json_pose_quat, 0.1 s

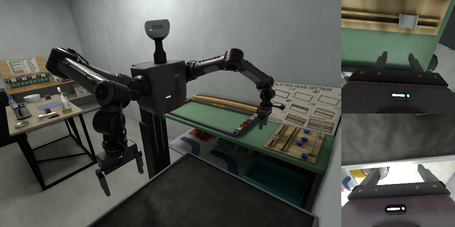R 387 -477 1042, 0 0 -100, 0 -100 0, 110. L 485 444 876, 0 0 -100, 1 -100 0, 60. Base. Camera 809 -625 1441, -69 60 -40, 69 72 -9
{"right": {"position": [0.387, -0.477, 1.042], "rotation": [0.001, -1.000, 0.000, 0.001], "gripper": 0.110}, "left": {"position": [0.485, 0.444, 0.876], "rotation": [0.000, -1.000, -0.003, 0.002], "gripper": 0.060}, "base": [0.000, 0.000, 0.000]}

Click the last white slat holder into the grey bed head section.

{"right": {"position": [0.387, -0.476, 1.042], "rotation": [0.000, -1.000, 0.000, 0.001]}, "left": {"position": [0.537, 0.432, 0.876], "rotation": [0.000, -1.000, -0.002, 0.000]}}
